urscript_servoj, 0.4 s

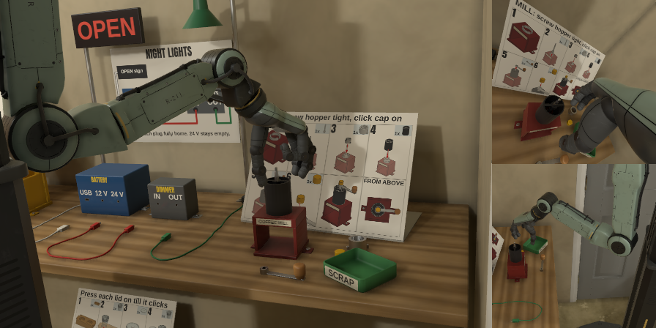R joints 17 -12 119 -2 -70 3, 479 -107 193, 0 0 -100, 94 -34 0, 72, tips 19 11 149, 31 102 150, 8 102 150, -13 49 80. Torso joints 830. Camera -367 -731 494, 74 63 -25, 63 -77 -8
servoj([0.2900, -0.2114, 2.0812, -0.0407, -1.2243, 0.0572])
rq_move(96)
set_thumb([0.019, 0.011, 0.149])
set_index([0.031, 0.102, 0.150])
set_middle([0.008, 0.102, 0.150])
set_ring([-0.013, 0.049, 0.080])
set_torso([0.830])

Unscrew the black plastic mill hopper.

servoj([0.0660, -0.1351, 2.0740, -0.3481, -1.3903, 0.5537])
set_thumb([0.020, 0.011, 0.148])
